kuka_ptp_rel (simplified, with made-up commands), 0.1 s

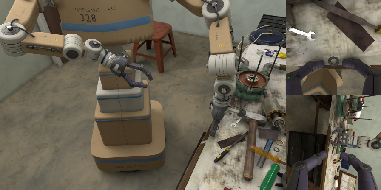R joints 84 6 -105 104 -13 -28 92, 365 170 177, 27 83 -48, 17 45 88, 31, tips 0 -24 146, 0 24 146. L joints 87 35 -118 52 -63 15 -98, 470 432 0, -1 1 -100, 87 -49 -1, 37, tips 0 27 130, 0 -26 131. Torso joints 430. Camera 1045 195 738, -73 -5 -68, 1 100 -8

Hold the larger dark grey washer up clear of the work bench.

R: GRIP(31.4)
L: PTP_REL {A1 -0.11, A2 -0.06, A3 -0.03, A4 -0.13, A5 0.09, A6 0.03, A7 -0.02}
L: GRIP(36.6)
